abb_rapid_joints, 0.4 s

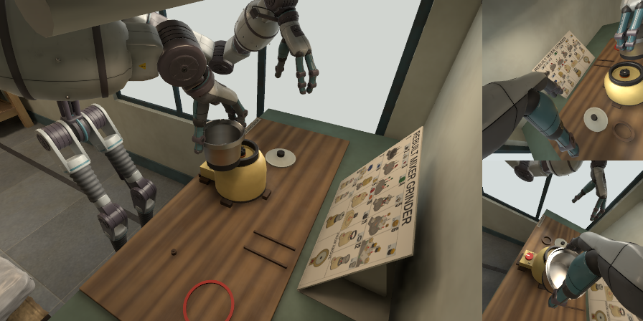R joints 122 40 -108 99 118 -51 -32, 685 -54 261, -4 -7 -100, 17 98 -7, 109, tips 22 -1 155, 30 132 149, 5 126 155. L joints 63 41 -17 103 59 -94 -1, 739 304 290, -1 0 -100, -87 49 1, 119, tips 22 14 152, 33 -128 154, 9 -130 154. Torso joints 518. Base. Camera 1026 -508 629, -40 67 -62, 87 50 -2
T_ROB_R: MoveAbsJ [121.8,40.3,-108.2,98.5,117.9,-51.3,-31.9], vmax, fine, tool0;
T_ROB_R: g_MoveTo 109.0;
T_ROB_R: Set_thumb [21.6,-0.7,155.0];
T_ROB_R: Set_index [30.2,131.8,149.5];
T_ROB_R: Set_middle [5.3,125.6,154.9];
T_ROB_L: MoveAbsJ [62.7,40.9,-17.1,102.5,59.2,-93.9,-0.8], vmax, fine, tool0;
T_ROB_L: g_MoveTo 119.0;
T_ROB_L: Set_thumb [21.6,13.8,151.9];
T_ROB_L: Set_index [33.4,-128.4,154.2];
T_ROB_L: Set_middle [9.0,-130.5,154.2];
Set_torso [517.8];
Set_base [0.0,0.0,0.0];

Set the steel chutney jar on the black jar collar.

T_ROB_R: MoveAbsJ [122.1,32.2,-108.6,96.6,116.6,-48.6,-25.5], vmax, fine, tool0;
T_ROB_R: g_MoveTo 94.5;
T_ROB_R: Set_thumb [22.1,46.1,153.9];
T_ROB_R: Set_index [27.2,109.8,154.4];
T_ROB_R: Set_middle [7.3,104.6,155.9];
T_ROB_L: MoveAbsJ [62.5,40.9,-17.0,102.7,59.2,-93.8,-0.7], vmax, fine, tool0;
T_ROB_L: Set_thumb [21.5,13.8,152.0];
T_ROB_L: Set_index [33.5,-130.5,153.8];
T_ROB_L: Set_middle [8.9,-130.7,154.2];
